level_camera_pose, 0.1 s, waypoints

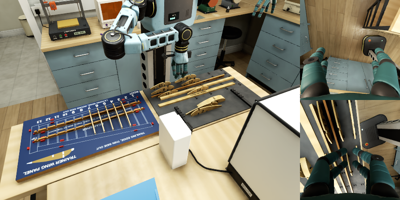R 131 546 821, -1 100 0, -20 0 98, 11, tips 19 -14 131, 19 13 131, -19 14 131, -19 -14 131. L 670 372 1198, 0 100 0, -83 0 -55, 112, tips 19 66 131, 19 -66 131, -19 -66 131, -19 66 131. Base. Camera 1482, -2 66 75, 100 3 0
R533637455499600500480500598011t500500500i500500500m500500500r500500500 L667593550500600500417500445112t500500500i500500500m500500500r500500500 B500500500

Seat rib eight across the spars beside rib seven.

R546636465500600500469500595010t500501500r500501500 L667593549500600500417500445112
